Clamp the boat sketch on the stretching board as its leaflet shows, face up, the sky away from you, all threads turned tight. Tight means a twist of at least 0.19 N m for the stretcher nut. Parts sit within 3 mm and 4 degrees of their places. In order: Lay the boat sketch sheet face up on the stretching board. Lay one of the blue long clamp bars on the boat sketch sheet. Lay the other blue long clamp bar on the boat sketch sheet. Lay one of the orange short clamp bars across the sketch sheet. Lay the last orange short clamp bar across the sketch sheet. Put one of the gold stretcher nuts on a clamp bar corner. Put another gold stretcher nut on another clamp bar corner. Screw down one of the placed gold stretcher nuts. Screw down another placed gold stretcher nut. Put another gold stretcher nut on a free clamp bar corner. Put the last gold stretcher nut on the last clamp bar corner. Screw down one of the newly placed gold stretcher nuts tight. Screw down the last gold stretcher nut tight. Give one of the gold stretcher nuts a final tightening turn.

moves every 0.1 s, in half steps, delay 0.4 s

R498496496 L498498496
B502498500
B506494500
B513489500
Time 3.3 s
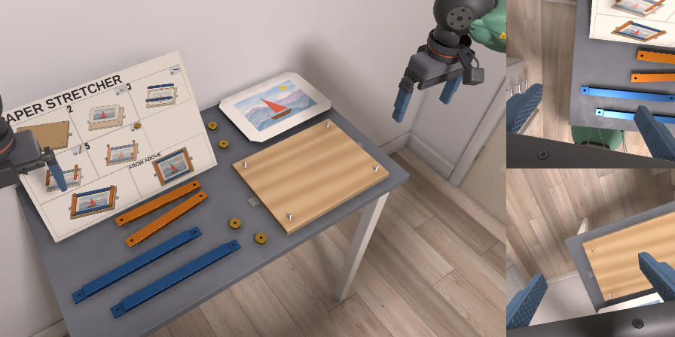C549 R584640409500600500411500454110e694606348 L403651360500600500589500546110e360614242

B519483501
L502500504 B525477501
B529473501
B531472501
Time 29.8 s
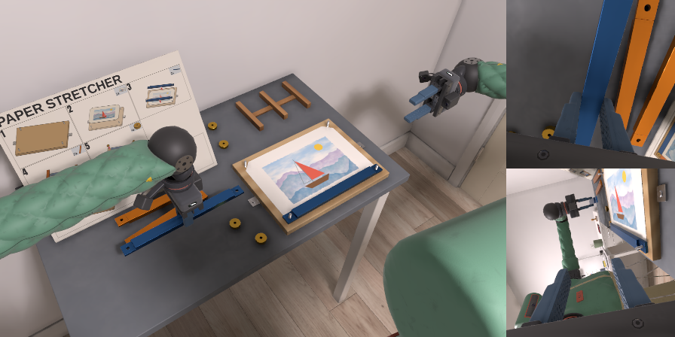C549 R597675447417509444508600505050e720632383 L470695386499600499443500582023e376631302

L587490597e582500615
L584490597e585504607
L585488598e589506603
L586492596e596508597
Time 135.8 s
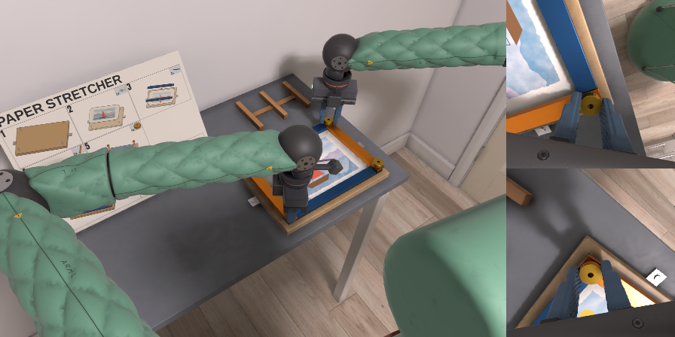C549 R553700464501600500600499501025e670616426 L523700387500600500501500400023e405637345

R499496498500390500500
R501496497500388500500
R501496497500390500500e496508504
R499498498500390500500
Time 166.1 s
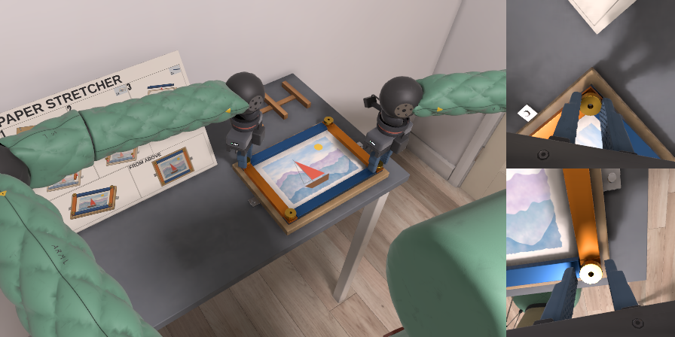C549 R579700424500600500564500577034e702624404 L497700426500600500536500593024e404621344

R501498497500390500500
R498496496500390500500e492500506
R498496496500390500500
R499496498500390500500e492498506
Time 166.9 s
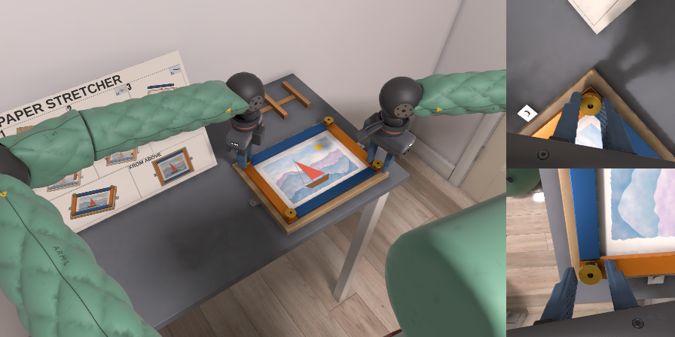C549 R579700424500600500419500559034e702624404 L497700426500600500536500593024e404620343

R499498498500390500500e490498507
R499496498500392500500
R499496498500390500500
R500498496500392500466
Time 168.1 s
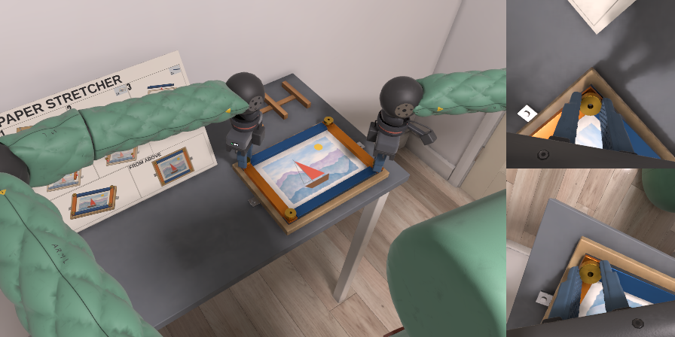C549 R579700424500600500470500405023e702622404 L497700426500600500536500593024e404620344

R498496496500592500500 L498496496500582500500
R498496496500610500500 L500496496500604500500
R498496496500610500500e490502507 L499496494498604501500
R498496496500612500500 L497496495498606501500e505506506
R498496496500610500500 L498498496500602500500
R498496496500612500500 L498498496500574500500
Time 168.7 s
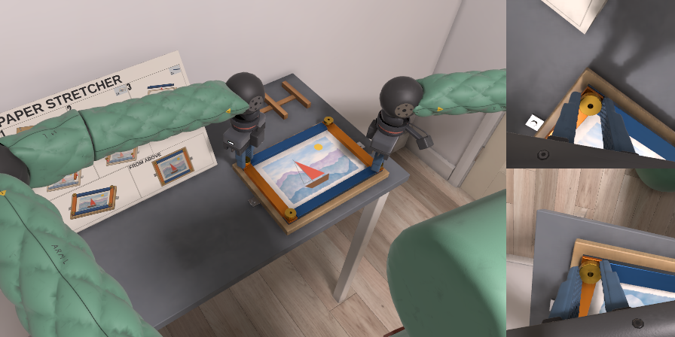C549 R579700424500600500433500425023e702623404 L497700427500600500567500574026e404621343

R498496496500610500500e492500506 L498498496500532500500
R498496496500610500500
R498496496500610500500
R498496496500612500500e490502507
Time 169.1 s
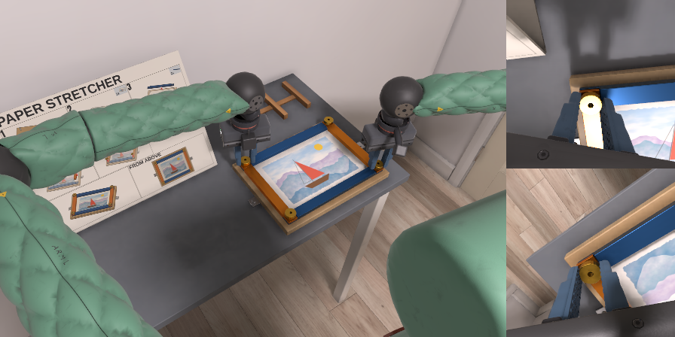C549 R579700424500600500401500488023e702623404 L497700426500600500599500516026e404621343

R498496496500608500500
R498496496500610500500e490500507
R498496496500610500500
R498496496500612500500
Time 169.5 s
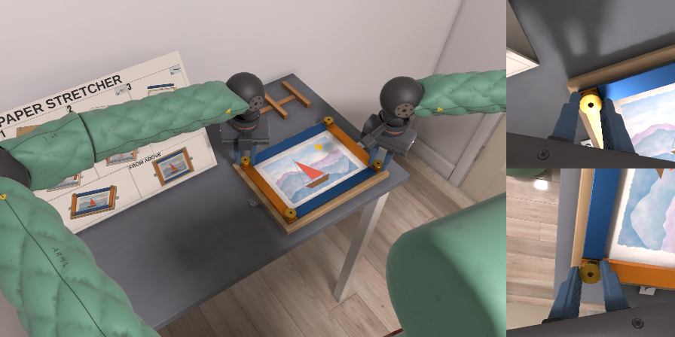C549 R579700424500600500431500572023e702624404 L497700426500600500600500503025e403622343

R498494496500612500500e492502506
R498494496500612500500
R496494497500610500500e490500507
R496494497500610500500 Le509500509
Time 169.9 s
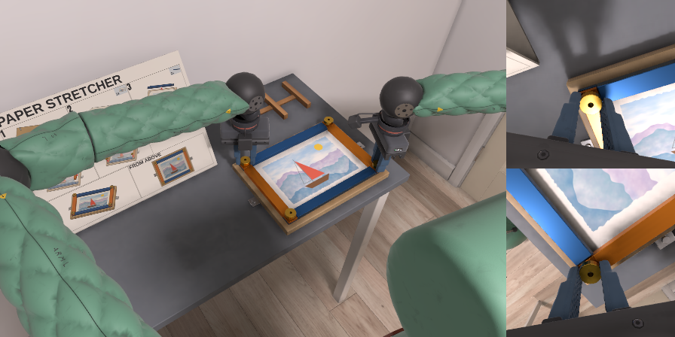C549 R579700424500600500504500600023e702624404 L497700426500600500600500503025e403622343

R497494499500610500500
R499494498502610499500
R499494498502610499500
R499494498500610500500e496498504
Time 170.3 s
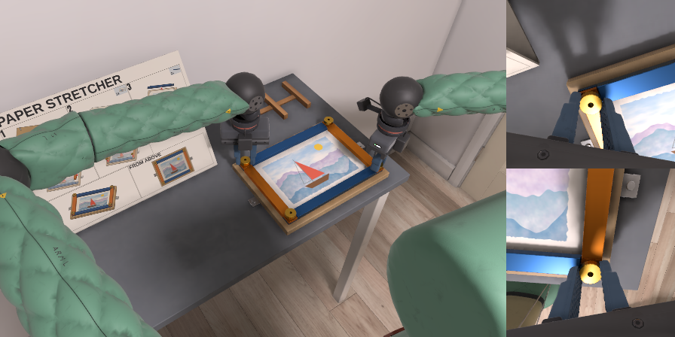C549 R579700424500600500576500564023e702624404 L497700426500600500600500503025e404621343

R499494498500612500500
R499494498502610499500
R499494498502610499500
R499494498500610500500e494498505
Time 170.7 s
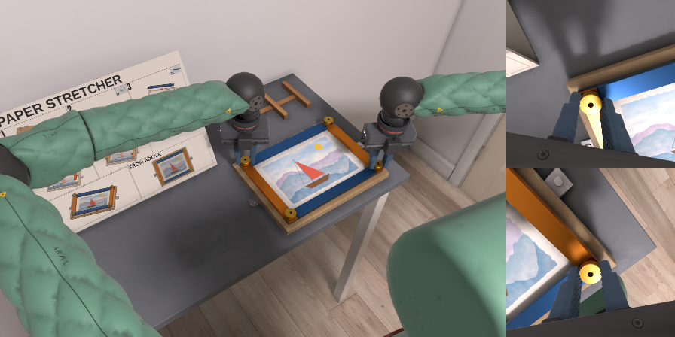C549 R579700424500600500600500499023e702625404 L497700426500600500600500503025e404621343

R499494498500576500500
R499494498500532500500
R499494498500508500500
hold
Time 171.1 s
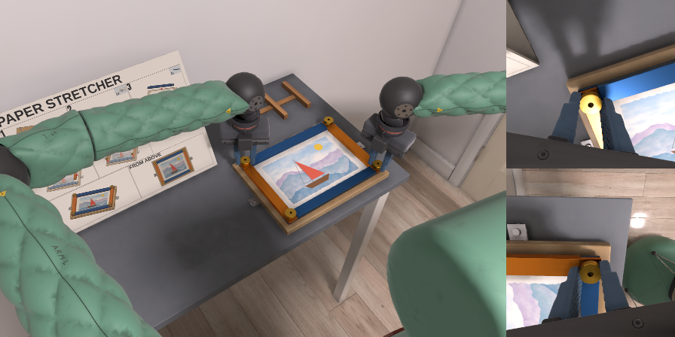C549 R579700424500600500559500419023e702625404 L497700426500600500600500503025e404620343

R499494498500500500511 L496498497501500502513
hold
hold
hold
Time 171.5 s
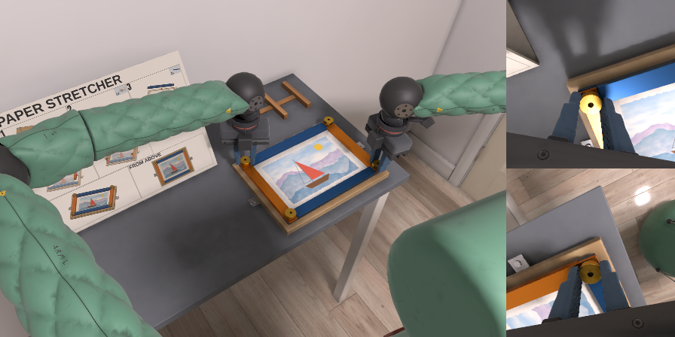C549 R579700424500600500538500407023e702625404 L497700426500600500600500503025e404620343

R500498496500498500500 L501494497
R500498496500466500500 L501482497
R501496497500422500500 L501466497
R499496498500396500500e492498506 L498446483e504496503
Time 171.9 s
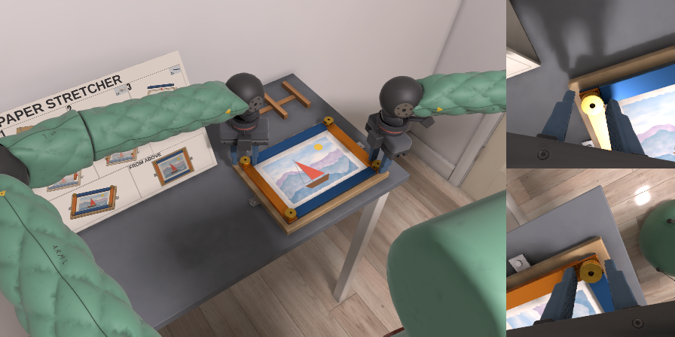C549 R579700424500600500538500407034e702625404 L496700426500600500600500503038e404620343

R499496498500388500500 L496432460499500498512e487480482
R498496496502388499500 L493428436e474468466
R498498496502388499500 L492426421e470464459
R499496498500388500500 L492438426e475470463
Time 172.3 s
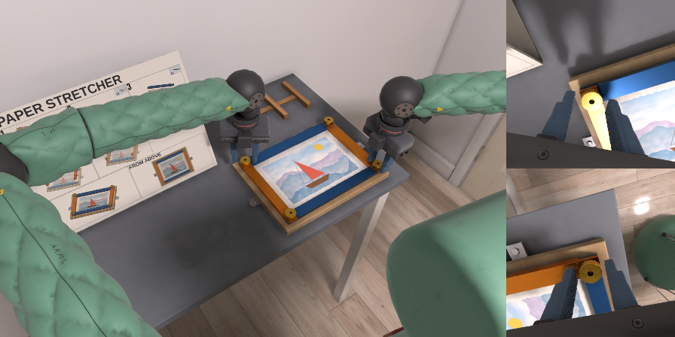C549 R579700424500600500569500428034e702625404 L496695426499600500600501503038e403618342

R501496497500388500500 L494452443
R501498497500390500500 L499474467
R499500498500390500500e490496507 L498488487
R499498498500386500500
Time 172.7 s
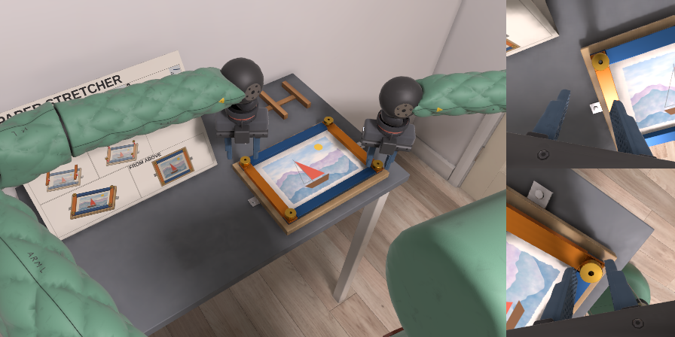C549 R579700424500600500600500503034e702624404 L495681412500600500600500503050e396609333

R499496498500388500500
R501496497500386500500e496496504
R499496498500388500500
R499494498500388500500
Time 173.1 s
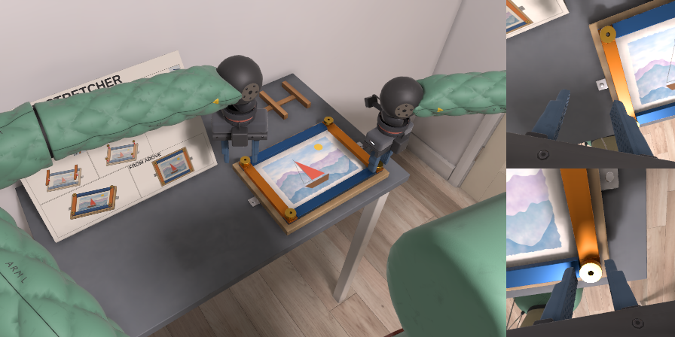C549 R579700424500600500566500576034e702624404 L494676407500600500600500503050e395608331

R498498496500388500500
R499496498500388500500e490496507 L501498497
R499496498500388500500
R499496498500388500500
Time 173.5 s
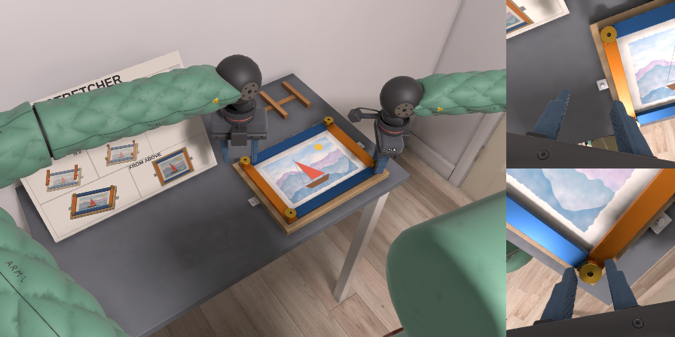C549 R579700424500600500486500599034e702624404 L494676407500600500600500503050e394607330

R500498496500388500500e492498506
R501498497500386500500
R499496498500388500500
R499496498500386500500e490498507
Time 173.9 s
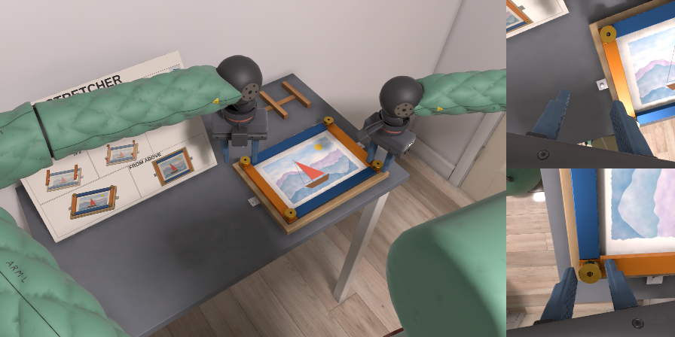C549 R579700424500600500424500565034e702623404 L495676407500600500600500503050e395608331

R499496498502388499500
R499496498502388499500
R500496496500388500466e490496507
R500498496500422500500
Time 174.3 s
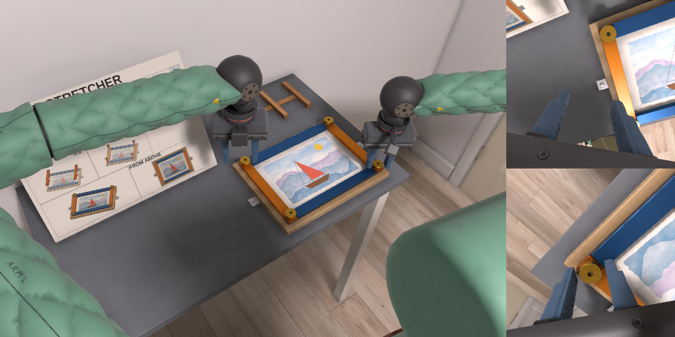C549 R579700424500600500401500487034e702624404 L495676407500600500600500503050e395608331

R499498498500468500500
hold
hold
hold
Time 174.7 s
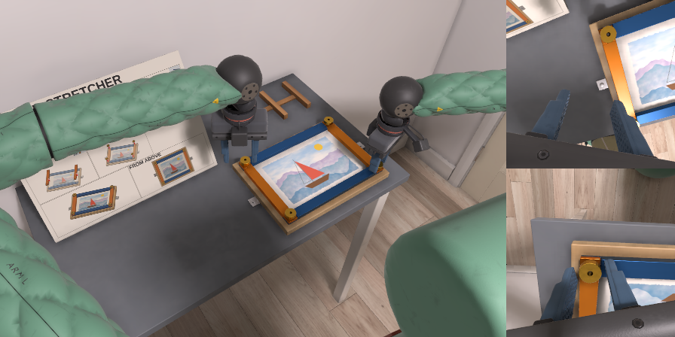C549 R579699424500600500450500414027e702622404 L495676407500600500600500503050e395608331

R498498496500548500500
R498498496500594500500
R498498496500612500500e490502507
R498498496500612500500
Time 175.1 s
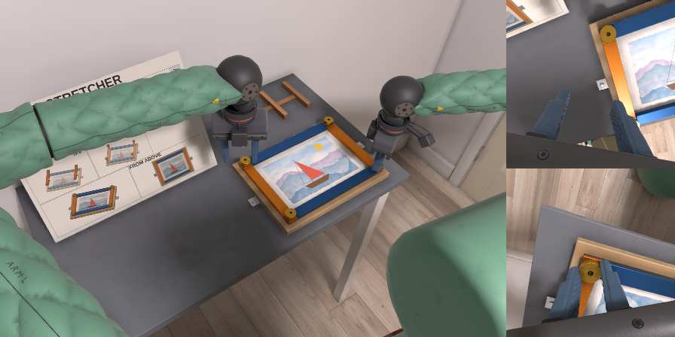C549 R579699424500600500456500410024e702623404 L495676407500600500600500503050e395608331

R498498496500614500500
R498498496500614500500e495496507
R498498496500614500500
R498498496500616500500
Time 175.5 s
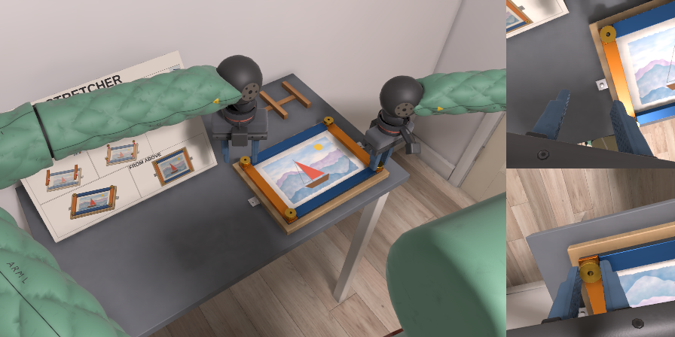C549 R579699424500600500411500454024e702623404 L495676407500600500600500503050e395608331

R498498496500616500500
R498498496500616500500e492500506
R498498496500616500500
R498498496500614500500
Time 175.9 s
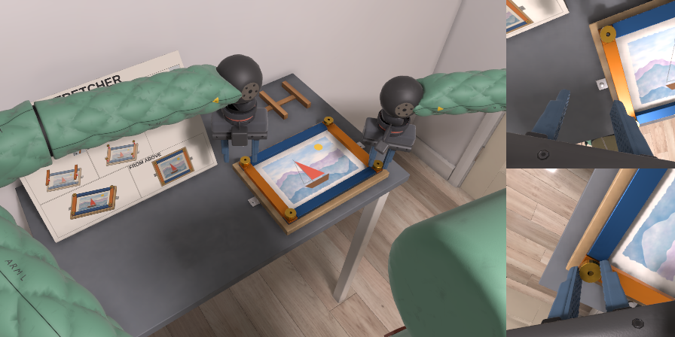C549 R579699424500600500410500544024e702623404 L495676407500600500600500503050e395607331

R498498496500614500500e492502506
R498498496500616500500
R498498496500614500500
R496498497501616502500e490498507
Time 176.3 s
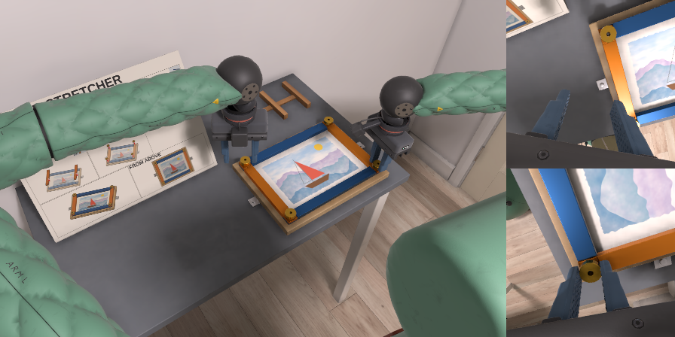C549 R579700424500600500472500596024e702624404 L495676407500600500600500503050e395608331

R498498496500616500500
R499498498500616500500
R498498496500616500500
R498498496500614500500e490502507
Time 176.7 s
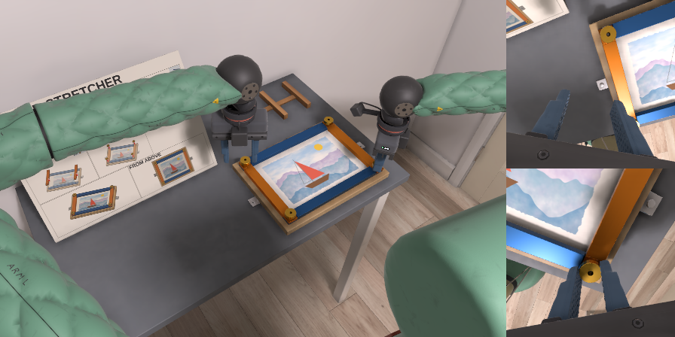C549 R579700424500600500552500585025e702624404 L495676407500600500600500503050e395608330

R498496496500612500500
R498496496500616500500e496498506
R498496496500614500500
R498496496502606499500
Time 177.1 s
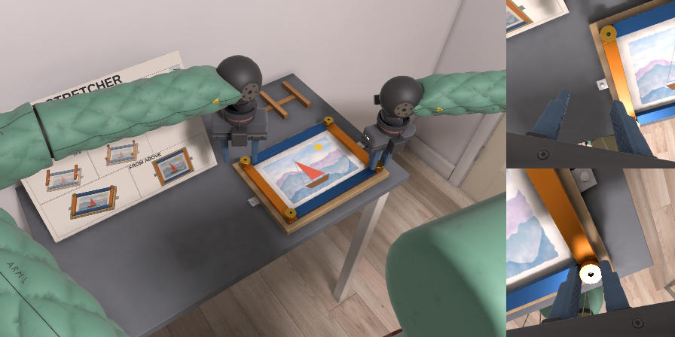C549 R579700424500600500598500519025e702625404 L495676407500600500600500503050e395608330

R498498496500568500500
R499498498500526500500
hold
hold
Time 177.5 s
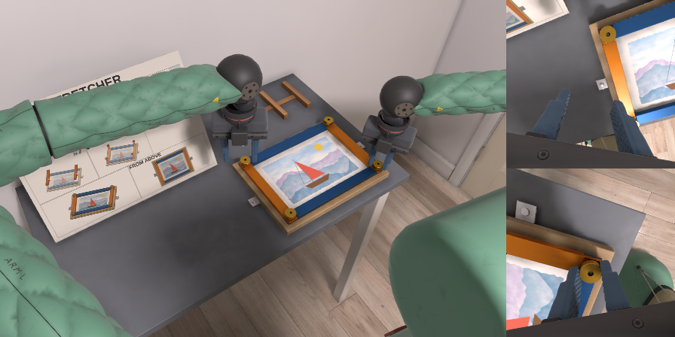C549 R579700424500600500586500448025e702624404 L495676407500600500600500503050e395607331

R499498498500502500513
hold
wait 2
R499494498
R499478498
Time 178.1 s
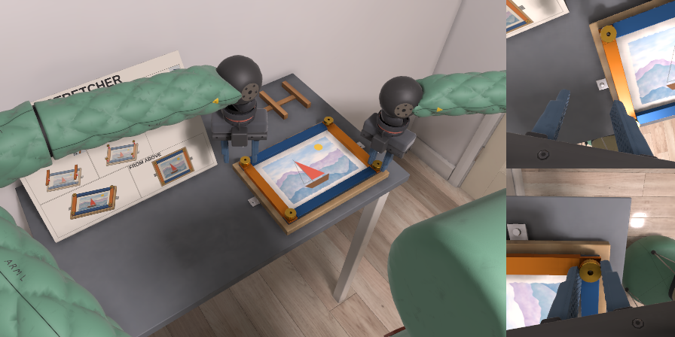C549 R579700424500600500574500432025e702625404 L495676407500600500600500503050e395607331

R499462498500498500500
R498458501500486500500
R494462505500470500500
R486470516500442500500
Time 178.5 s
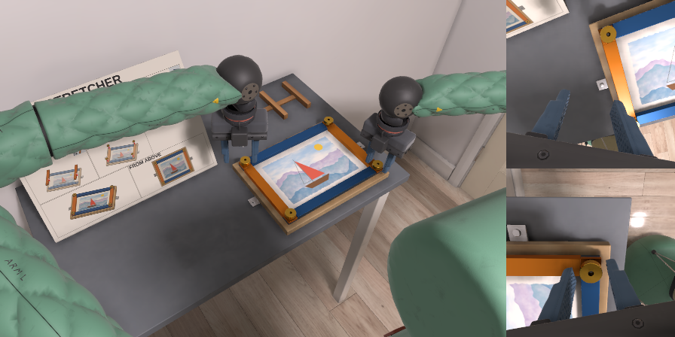C549 R579699424500600500573500432038e702625404 L495676407500600500600500503050e395607331

R481480525500416500500e473488522
R479488529500400500500
R476490532500392500500
R476494532500392500500
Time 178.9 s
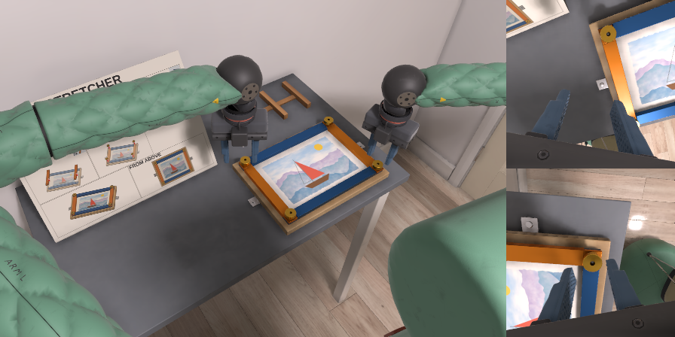C549 R578691426500600500584500445038e701623405 L495676407500600500600500503050e395607331

R475496530501390502500e470496526
R476496532501388502500e466490526
R476498532500392500500
R476500532502394499500
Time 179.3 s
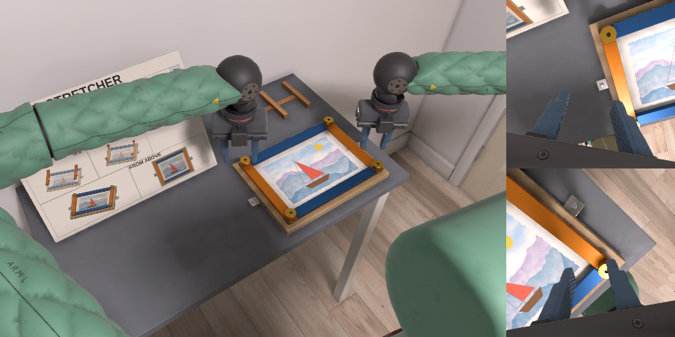C549 R574689433500600500599500515038e696622409 L494676407500600500600500503050e395608331

R474494533501394502500
R476496532501396502500e465498524
R476498532500398500500e462492526
R475496535502396499500e462494526
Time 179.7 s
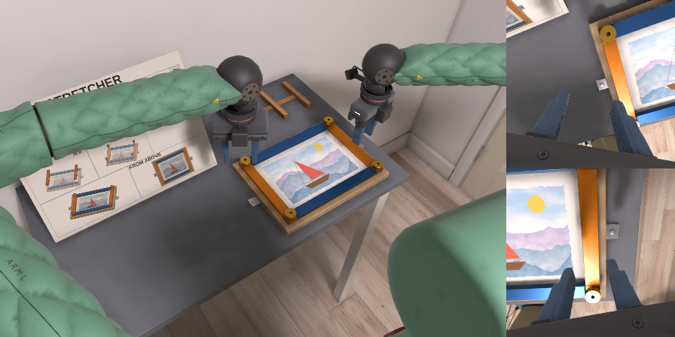C549 R568690440500600499556500583038e690621414 L495676407500600500600500503050e395607331

R473498536500398500500e463504525
R473496536500396500500e459500525 L499496498
R473498536501396502500e462502523
R474498538501396502500e462504523
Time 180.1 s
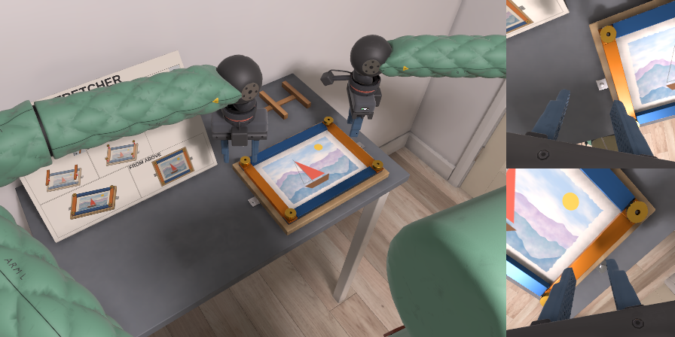C549 R563690448500600500482500598038e684620418 L495676407500600500600500503050e395607331

R473500536500396500500e461504524
R476506532502408499500e458504523
R479508526502424499500
R487512515500450500500
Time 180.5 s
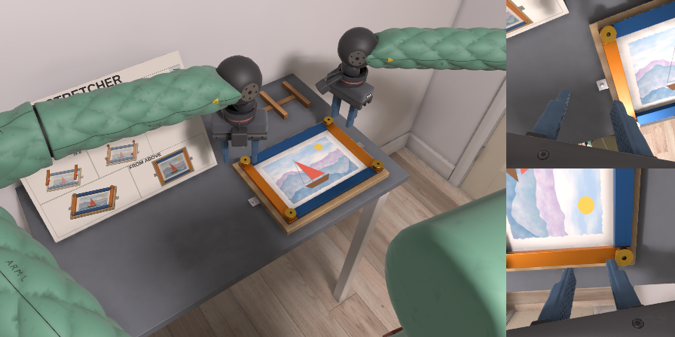C549 R558690456500600500419500559038e678619422 L494676407500600500600500503050e395607331

R494520505501476502500
R498518501501492502500
hold
hold
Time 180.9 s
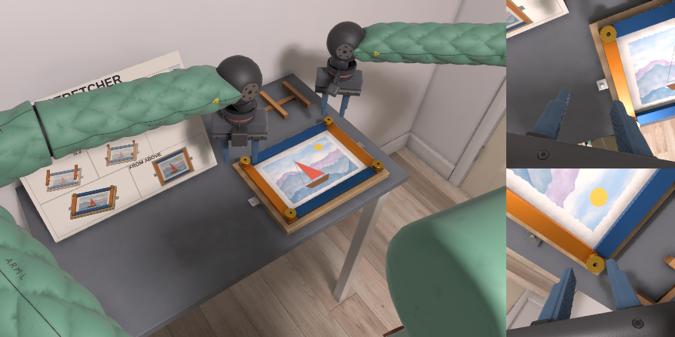C549 R553692463500600500400500501038e673620425 L494676407500600500600500503050e395607331

hold
R498496496
hold
R498498496
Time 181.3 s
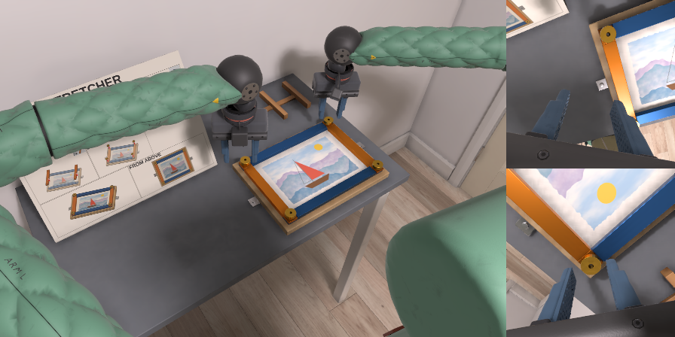C549 R553695464500600500400500494038e673621425 L495676407500600500600500503050e395607331

hold
hold
R498498496e489516505
R499506498502498499500
R502516499
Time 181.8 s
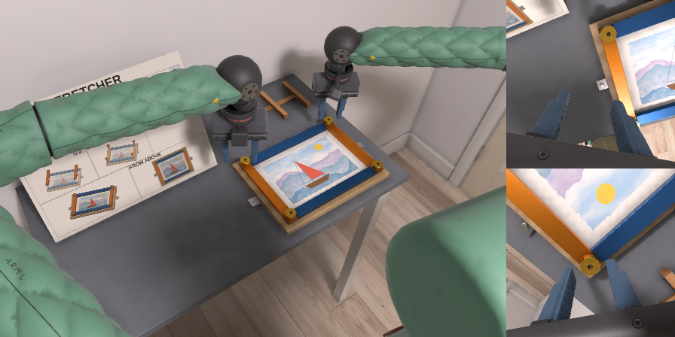C549 R553695464500600500400500494038e672621425 L494676407500600500600500503050e395607331

R500516500
R501518497
hold
hold
